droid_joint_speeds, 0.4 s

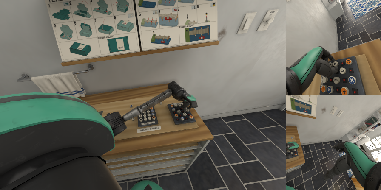R joints 130 29 -71 89 -96 106 -122, 482 -73 1281, 0 0 -100, 100 0 0, 96, tips 15 -12 123, 21 106 124, 4 106 125, -13 107 122, -28 104 102. L joints 35 28 -26 96 33 -70 6, 578 166 796, 1 0 -100, -93 36 -1, 7, tips 15 -32 124, 16 -63 125, 7 -44 66, -10 -41 59, -22 -40 53. Torso joints 224. Base. Head 43 34. Camera 129 60 1284, 51 56 -65, 67 -73 -10

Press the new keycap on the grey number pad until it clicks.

[0.00, 0.00, 0.00, 0.00, 0.00, 0.00, 0.00, 0.00, 0.000, 0.000, 0.000, 0.000, 0.000, 0.000, 0.000, 0.000, 0.000, 0.000, 0.000, 0.000, 0.000, 0.000, 0.000, 0.06, 0.02, 0.01, 0.04, 0.05, -0.16, 0.02, 0.88, 0.000, 0.010, 0.000, -0.001, -0.008, 0.001, 0.000, -0.001, 0.005, 0.000, 0.000, 0.005, -0.002, 0.003, 0.006, 0.000, 0.000, 0.000, 0.000, 0.00, 0.00]
